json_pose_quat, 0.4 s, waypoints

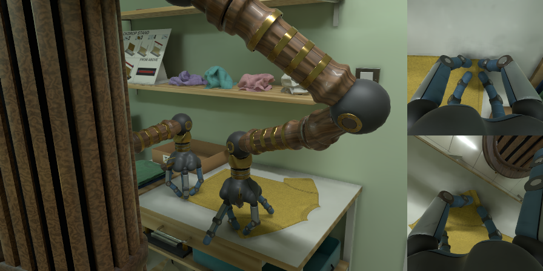R 317 -297 17, 0 0 -100, 52 86 0, 20, tips 0 -20 176, 140 0 163, 0 20 176, -139 0 164. L 503 -16 18, 0 0 -100, -48 88 0, 27, tips 0 22 178, 24 0 177, 0 -24 177, -25 0 178. Base. Camera -640 -568 617, 89 36 -28, 37 -93 -4
{"right": {"position": [0.317, -0.297, 0.017], "rotation": [0.000, 0.269, 0.963, -0.002], "gripper": 0.020, "thumb": [0.000, -0.020, 0.176], "index": [0.140, 0.000, 0.163], "middle": [0.000, 0.020, 0.176], "ring": [-0.139, 0.000, 0.164]}, "left": {"position": [0.503, -0.016, 0.018], "rotation": [0.000, -0.250, 0.968, 0.000], "gripper": 0.027, "thumb": [0.000, 0.022, 0.178], "index": [0.024, 0.000, 0.177], "middle": [0.000, -0.024, 0.177], "ring": [-0.025, 0.000, 0.178]}, "base": [0.000, 0.000, 0.000]}

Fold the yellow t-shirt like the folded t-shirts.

{"right": {"position": [0.317, -0.297, 0.014], "gripper": 0.030, "thumb": [0.000, -0.024, 0.179], "index": [0.145, 0.000, 0.158], "middle": [0.000, 0.024, 0.179], "ring": [-0.145, 0.000, 0.158]}, "left": {"position": [0.504, -0.015, 0.015], "rotation": [-0.001, -0.250, 0.968, 0.000], "gripper": 0.011, "thumb": [0.000, 0.015, 0.174], "index": [0.012, 0.000, 0.172], "middle": [0.000, -0.013, 0.172], "ring": [-0.014, 0.000, 0.172]}}
